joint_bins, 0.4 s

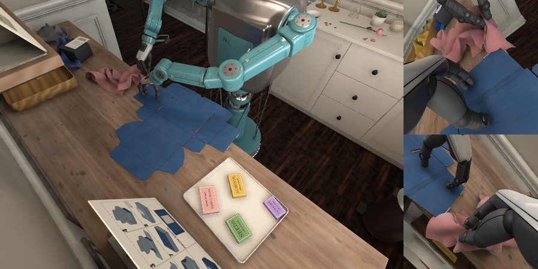R joints 2 81 -15 132 41 -51 48, 410 -336 852, 0 0 -100, 99 15 0, 0, tips 15 37 126, 21 52 126, 2 49 126. L joints 76 -13 -86 55 69 -46 -10, 492 -203 818, 7 0 -100, -24 97 -1, 60, tips 15 -10 124, 21 -84 125, 4 -84 125. Torso joints 267. Base. Camera 910 531 1575, -45 -41 -80, -70 71 3

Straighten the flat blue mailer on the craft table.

106 177 127 139 111 161 179 0 128 131 126 128 126 126 128 127 127 128 128 128 128 128 128 128 157 128 128 128 128 128 129 128 128 128 128 128 128 128
